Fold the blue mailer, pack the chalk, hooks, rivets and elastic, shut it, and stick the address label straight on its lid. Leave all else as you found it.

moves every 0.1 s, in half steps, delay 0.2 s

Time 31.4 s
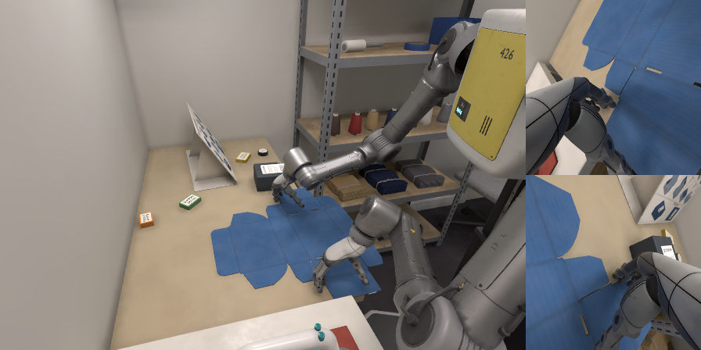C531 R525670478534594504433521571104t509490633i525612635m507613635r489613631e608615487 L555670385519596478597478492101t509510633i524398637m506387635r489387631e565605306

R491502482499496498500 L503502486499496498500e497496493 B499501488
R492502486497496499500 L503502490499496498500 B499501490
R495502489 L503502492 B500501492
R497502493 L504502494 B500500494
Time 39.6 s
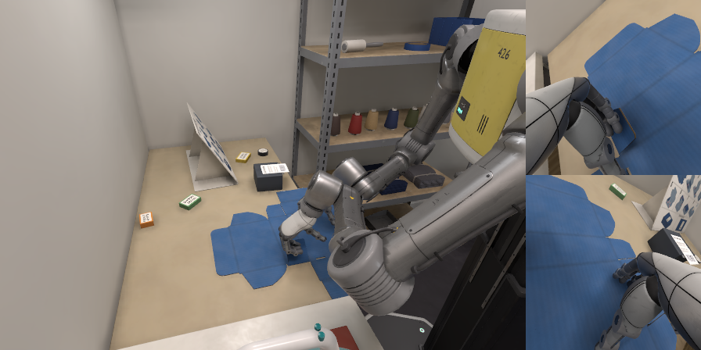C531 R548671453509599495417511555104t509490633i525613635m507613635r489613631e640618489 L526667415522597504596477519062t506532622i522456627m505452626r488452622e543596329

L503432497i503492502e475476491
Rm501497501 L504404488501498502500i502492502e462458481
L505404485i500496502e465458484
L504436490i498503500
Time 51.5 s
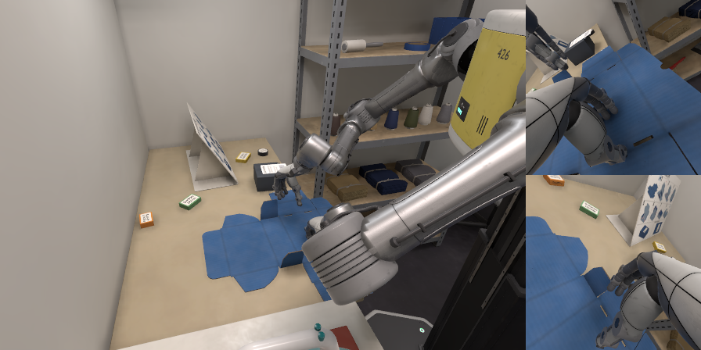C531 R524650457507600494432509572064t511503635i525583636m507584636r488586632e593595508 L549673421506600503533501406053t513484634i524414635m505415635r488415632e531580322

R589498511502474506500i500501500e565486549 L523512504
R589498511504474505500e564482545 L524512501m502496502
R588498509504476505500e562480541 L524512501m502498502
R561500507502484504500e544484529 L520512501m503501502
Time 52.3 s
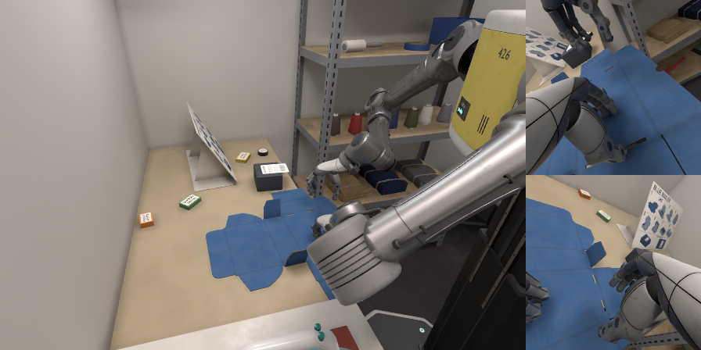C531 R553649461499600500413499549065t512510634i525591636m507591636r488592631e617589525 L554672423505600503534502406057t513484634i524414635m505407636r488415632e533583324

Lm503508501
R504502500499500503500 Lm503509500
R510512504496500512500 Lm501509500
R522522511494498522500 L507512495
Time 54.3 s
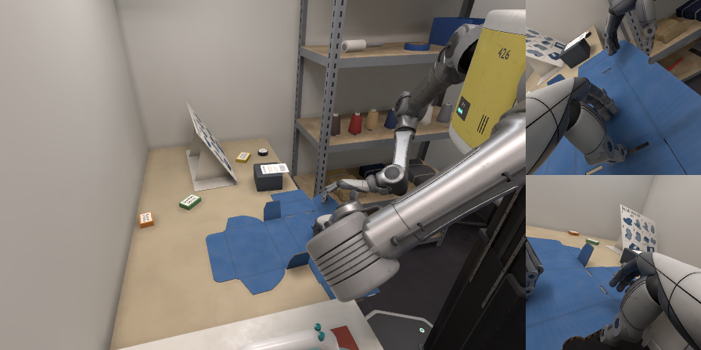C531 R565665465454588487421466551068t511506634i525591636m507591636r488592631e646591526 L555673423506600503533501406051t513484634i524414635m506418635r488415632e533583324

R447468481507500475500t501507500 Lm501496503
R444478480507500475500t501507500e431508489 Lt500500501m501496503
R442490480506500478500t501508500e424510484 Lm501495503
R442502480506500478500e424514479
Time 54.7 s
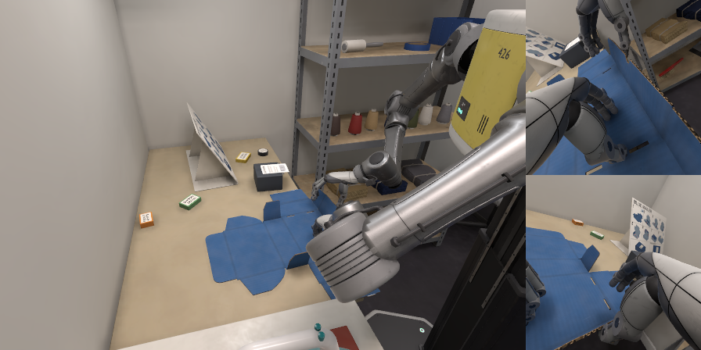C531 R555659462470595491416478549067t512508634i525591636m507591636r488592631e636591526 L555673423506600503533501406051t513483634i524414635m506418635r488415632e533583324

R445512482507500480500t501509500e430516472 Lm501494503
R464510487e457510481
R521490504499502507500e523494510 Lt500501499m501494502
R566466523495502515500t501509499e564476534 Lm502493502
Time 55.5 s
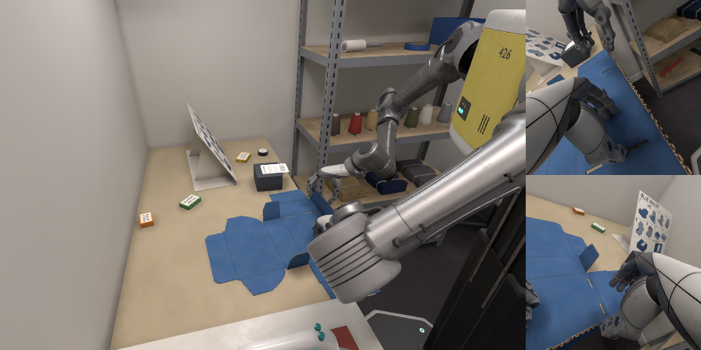C531 R553653465483599495414488550058t513517633i525591636m507591636r488592631e628589527 L555673423505600503533501406053t513484634i524414635m507416635r488415632e533583324

R422492510505522485500t499494500e420510472 Lm501492503
R418524521503518490500e437508472
R424550531e457506479 Lm501491503
R438568532e473510481 Lm500491503
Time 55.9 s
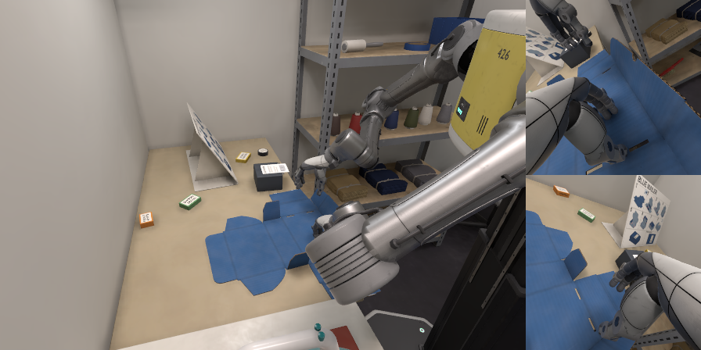C531 R540649469497600499422499562063t512512634i525591636m507591636r488592631e614588525 L555673423506600503533501406052t513484634i524414635m507416635r488415632e533583324

R458586524e486520476
R477586514e493526473
R492560507
R501532502 Lm501490503
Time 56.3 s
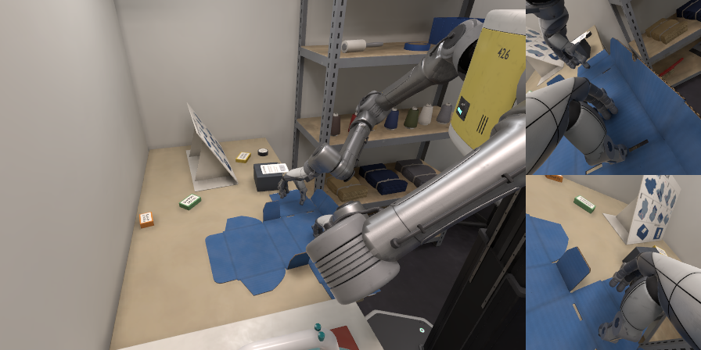C531 R527666475499600499424500564064t512511634i525591636m507591636r488592631e608591520 L555673423506600503533501406052t513484634i524414635m507416635r488415632e533583324

R504522498
R502518499
R504512498 Lm500490503
hold
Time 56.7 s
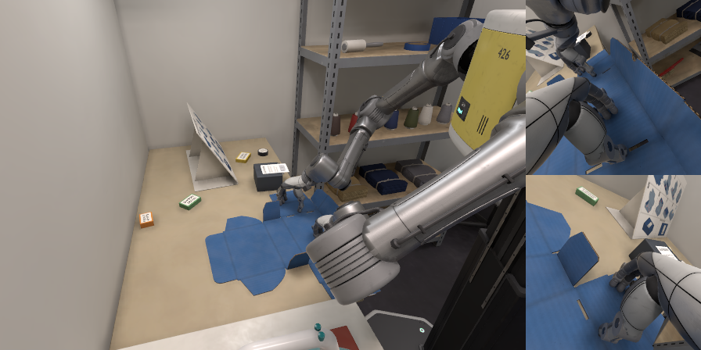C531 R526673475498600499423499564064t512510634i525591636m506590635r488592631e608594517 L555673423506600503533501406053t513484634i524414635m507415635r488415632e533583324

Rm500501501
Rt500500501
L503500497
R502514499m500502501 L510462487
R504516498 L518426482497500499500m501492502e469450489
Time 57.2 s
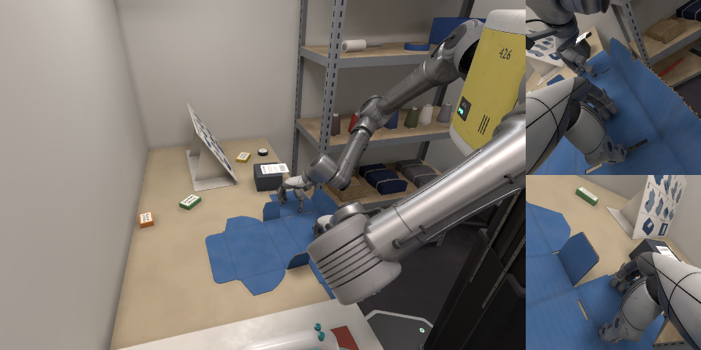C531 R526673475498600499423499564064t512510634i525591636m506590635r488592631e608594517 L555672423506600503533501406053t513484634i524414635m506414635r488415632e533583324

L528412478496500502500m500504499e468444491
Rt500502500 L541420474495500504500m500508498e479460496
Rm501504501 L564446467492498512500m500508498e494494507
L585470465490496517500e512530523
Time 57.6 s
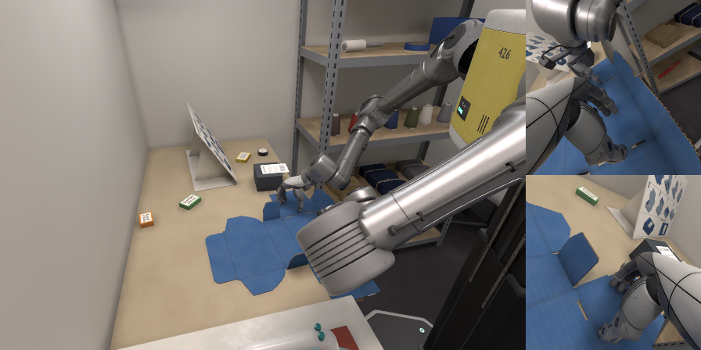C531 R526673475499600499423500564065t512510634i525591636m506590635r488592631e608594517 L560657418505600501534500406056t513484634i524414635m507409637r488415632e528575322

R504516498 L594490466487496521500e528556536
Ri500500499m501504501 L597504467485496521500e543572547
L597512467485496521500e557582550
L592520471487496521500e566584551
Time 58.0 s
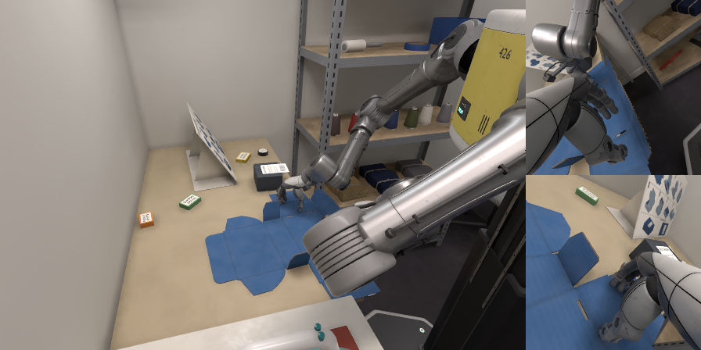C531 R526673475498600499423499564065t512510634i525591636m506590635r488592631e608594517 L575652411494600495536498407053t513484634i524414635m507415636r488415632e531580325

Rt500502500m501505501 L578542479488496518500e575582536
Ri500500501m501505502 L556564490489496515500e583576507
L523580504
Rt500502501 L495574509
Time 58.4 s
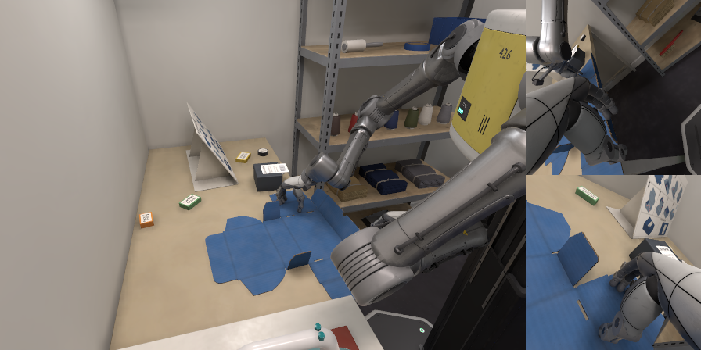C531 R526673475499600499423500564065t512510634i525591635m507590635r488592631e608594517 L595659405479597485540495409053t513484634i524414635m507415636r488415632e545598334

Rt500502501m500505502 L472528494
L460486477502500499500
Rm500506502 L456472471506500498500e456460462
L454472471507502495500e452452457
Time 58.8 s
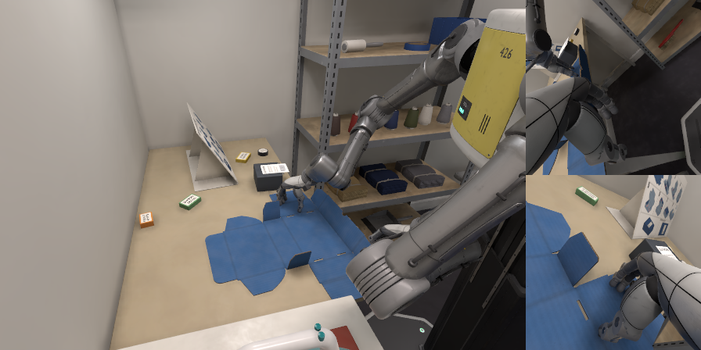C531 R526673475498600499423499564064t512510634i525591636m506590635r488592631e608594517 L593669404476596483541494409053t513484634i524414635m507415636r489414631e552604332

Rm501507502 L449476476508502494500e453448454
L444478484508500493500
Rm501507501 L443480498508500493500
Rt500502500 L444482512508500493500
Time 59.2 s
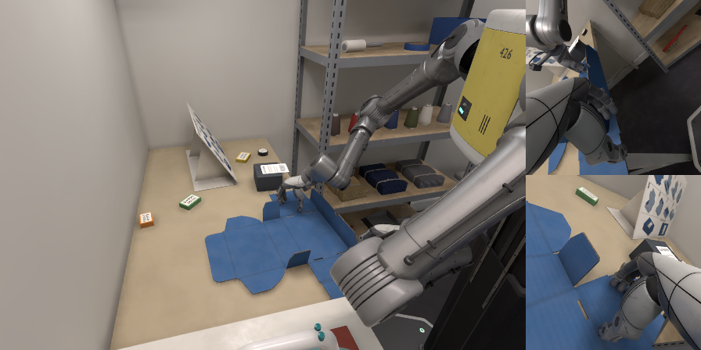C531 R526673475498600499423499564064t512511634i525591636m506590635r488592631e608594517 L582664399480597488539497408053t513484634i524414635m507415636r489415631e542594323

L449486528508500493500e468460496
Rm502507501 L458488539507500495500r500499500e473470513
Rt500502500 L470488549m499498500e482486531
L486492555501500502500e491500547
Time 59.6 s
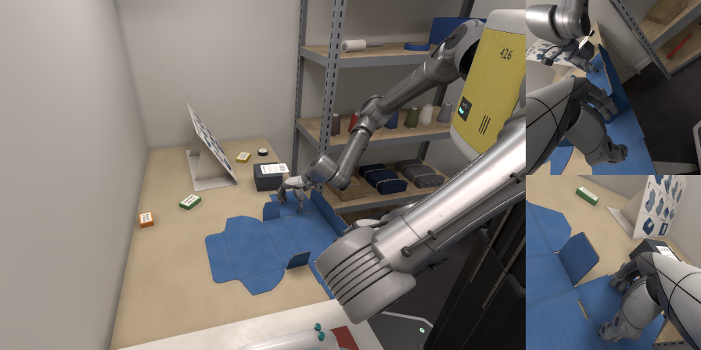C531 R526673475499600499423499564064t512511634i525591636m506591635r488592631e608594517 L571660403485599494539500408052t513484634i524414635m507416635r488415632e535584318

L502498558500500504500e502514558
Rt500502500 L515504557499500507500e511524563
Rm501507502 L525510555499500507500i501499501e519532561
L525508535e517526543
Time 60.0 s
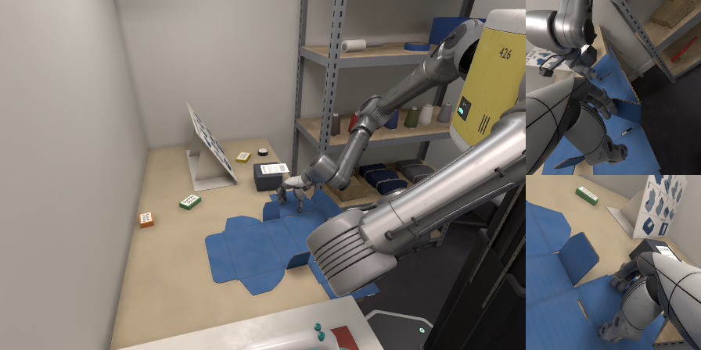C531 R526673475499600499424499564065t512511634i525591636m507591635r488592631e608594517 L568659413484599494539501408052t513484634i524416635m506415636r488414631e533583327

L511494489500500500500e501502491
L498480449502500495500e486480450
L499470435502500495500e485474437
L505462439500500496500e487472443
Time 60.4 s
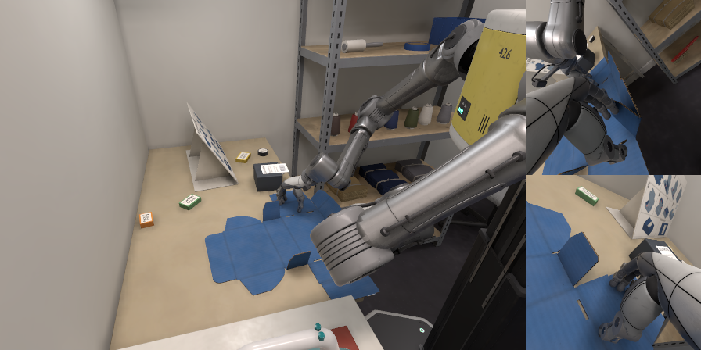C531 R526673475498600499424499565065t512510634i525591636m507591635r488592631e608594517 L572659417482598494539501408053t513484634i525415636m506414636r489414631e535588335

L510456446498500496500e489474453
Rm500507502 L510458457e490478465
L505476476
hold
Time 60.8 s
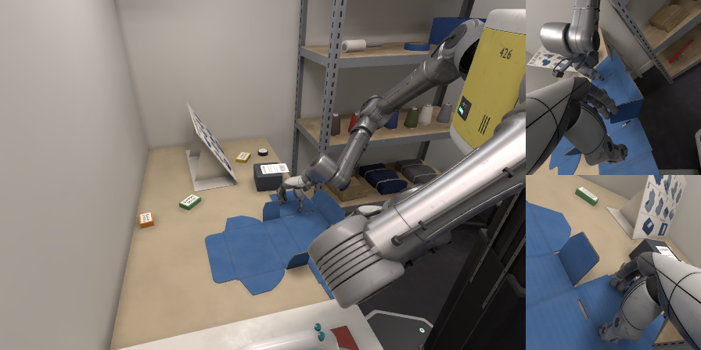C531 R526673475498600499424499564064t512511634i525591636m507591635r488592631e608594517 L574651405485599494539501408053t513484634i525415636m506414636r489414631e533582322

hold
hold
hold
hold
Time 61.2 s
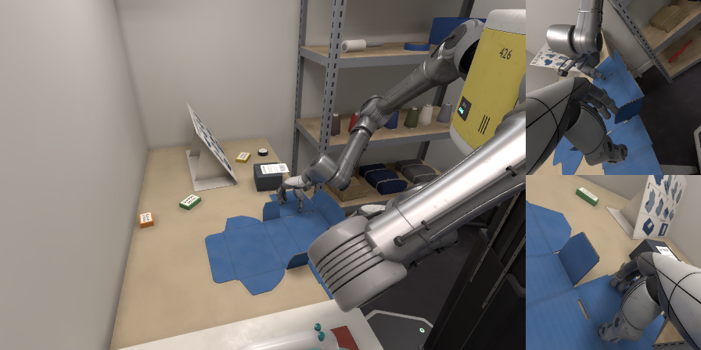C531 R526673475498600499423499564065t512511634i525591636m506591635r488592631e608594517 L574649403485599494539500408053t513484634i525415636m506414636r489414631e532581320

L499500503
hold
hold
R503516503 L502504473514502498500i500502500m500501500r500501500
R500516506t500501500 L503508445529502497500t500498500i499503499r500502500e525486388
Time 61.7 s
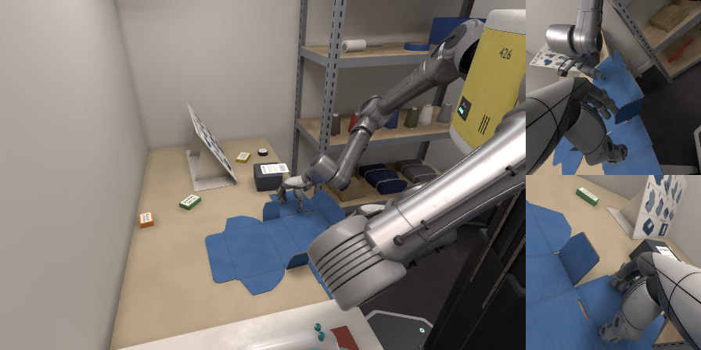C531 R526673475498600499423499564065t512511634i525591636m506591635r488592631e608594517 L574649403485599494539500408053t513484634i525415636m506414636r489414631e532580320

R501516508 L504510431536502494500t501490499i499507498m500503499e543482363
R502516510t500503500m501509501 L505514433536504494500t500500501i500501500m500501500e569484351
R501516513t501504500 L505520439535504496500t500501501i500498501m500501500
R501516517m501511502 L506532446534502499500
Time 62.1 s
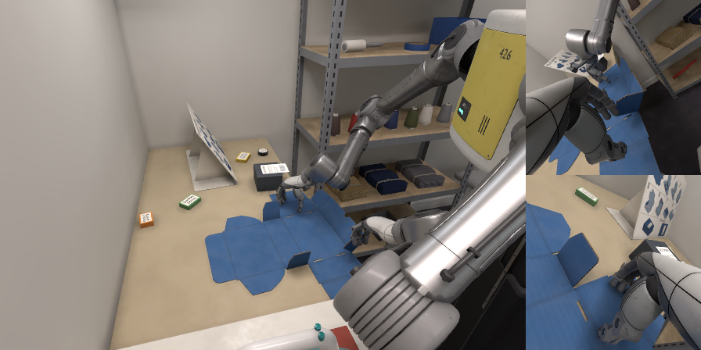C531 R526673476498600499424499564066t512508634i525591636m506589635r488592631e608594517 L575650393488598515538519409044t514478633i524420635m506417635r489416631e538579301

R501516519t501506501 L506554456534502503500i500499500e560508441
R502516516m500510502 L509568468531502507500e543524478
R503516512 L508548482519502503500e523522497
Rm499504501
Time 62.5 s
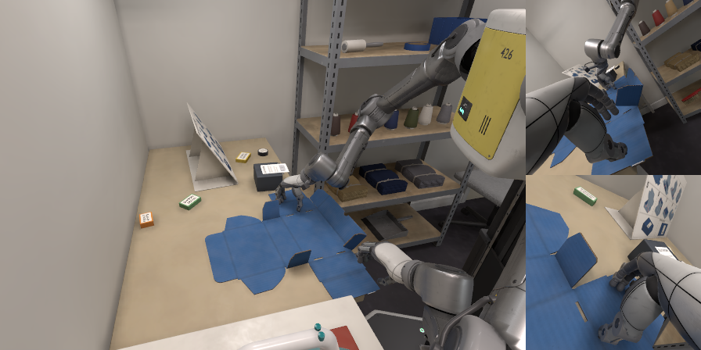C531 R525673477498600499423499564067t512509634i525591636m508591635r488592631e608593518 L576659383486591540536542417048t513481634i525417636m506417635r489416631e553578279

Rt501510500i500496500m499498500
Rt501518498i500491499m499495499
Rt502526497i499488499m499493499 L501500502500500500500
Rt502523498i499491499
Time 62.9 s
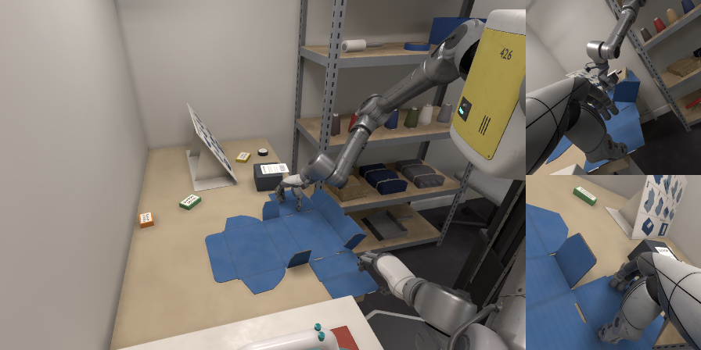C531 R525673478498600499423499564065t512509634i525589636m507591635r488592631e608593518 L576663382486588545535547419048t513481634i525417636m506417635r489416631e556580279

Rt500511499i500499500m500499500 L502518504503500501500
Rt499501500i500503500m500503501 L500552504508498503500
Rt499498501i500505501m500504501 L496564517510496503500
Rt499497501i500507501 L490552539507498501500
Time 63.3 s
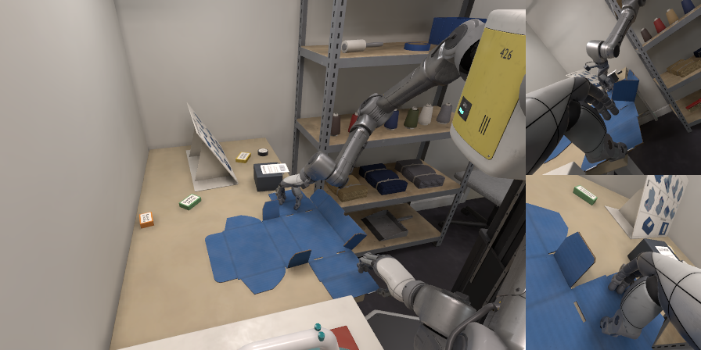C531 R525673478499600498423500564048t514520633i524582635m506585634r488592631e608593519 L576666382485587547535549420048t513481634i525417636m506417635r489416631e556582279

Rt499496501m500504501 L487514542
R504516505t499495500i501505500 L492466529e488492503
Rt499495500 L494434518e485472485
Rt499495500i501504500m500503501 L493424514e485468480
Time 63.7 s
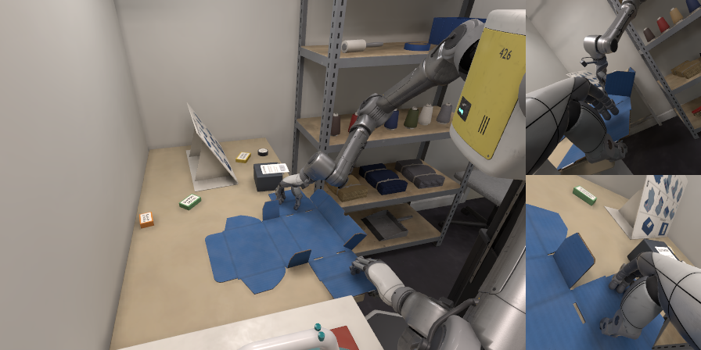C531 R525673478498600498423500564052t513518634i524585635m506587635r488592631e608593519 L574674388484585551535553423049t513482634i525417636m506417635r489416631e557590287

L488426518e485470485
R506516504502500499500t499495501 L482430525e484474492
Ri500502500m500504501 L477434533t500498499e480478499
L475438540503500501500t501497499e478484509
